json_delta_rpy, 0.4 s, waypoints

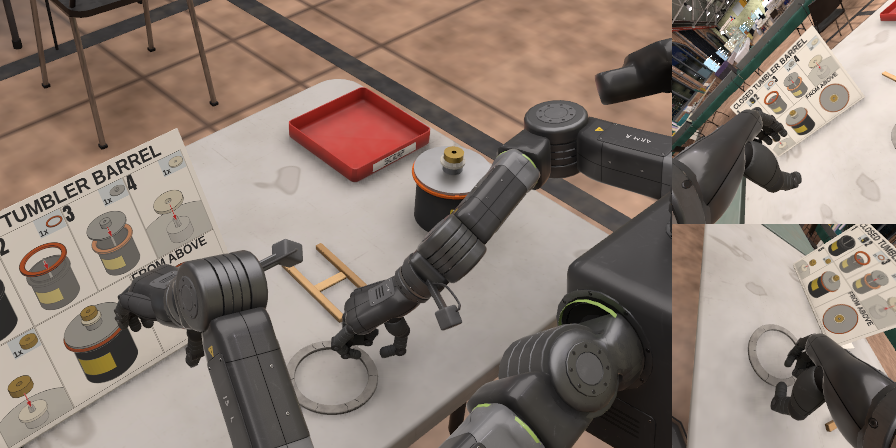R 376 201 30, 0 1 -100, 60 80 1, 14, tips 17 26 106, 18 67 108, 6 44 74, -10 40 66, -21 39 60. L 420 484 246, 14 4 -99, -99 0 -14, 60, tips 15 -9 125, 21 -84 126, 4 -84 125, -12 -85 122, -27 -87 109. Base. Camera -256 828 1062, 56 -50 -66, -66 -75 1

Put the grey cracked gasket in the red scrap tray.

{"right": {"position": {"x": -7.1, "y": -2.2, "z": 0.3}, "rotation": {"roll": -0.2, "pitch": 0.2, "yaw": 0.0}, "thumb": {"thumb_x": 0.0, "thumb_y": -0.2, "thumb_z": 0.1}, "index": {"index_x": -0.4, "index_y": 0.3, "index_z": -0.3}, "middle": {"middle_x": -0.2, "middle_y": 0.1, "middle_z": 0.4}, "ring": {"ring_x": 0.0, "ring_y": 0.0, "ring_z": 0.1}, "little": {"little_x": 0.3, "little_y": 0.0, "little_z": 0.1}}, "left": {"position": {"x": 0.4, "y": 0.4, "z": -0.1}, "thumb": {"thumb_x": 0.0, "thumb_y": -0.1, "thumb_z": 0.0}, "index": {"index_x": 0.0, "index_y": -0.2, "index_z": 0.0}, "middle": {"middle_x": 0.1, "middle_y": -0.3, "middle_z": -0.1}, "ring": {"ring_x": 0.0, "ring_y": 0.4, "ring_z": -0.4}, "little": {"little_x": 0.1, "little_y": -0.3, "little_z": 0.2}}, "base": {"forward": 0.0, "left": -0.1, "turn_left": 0.0}}
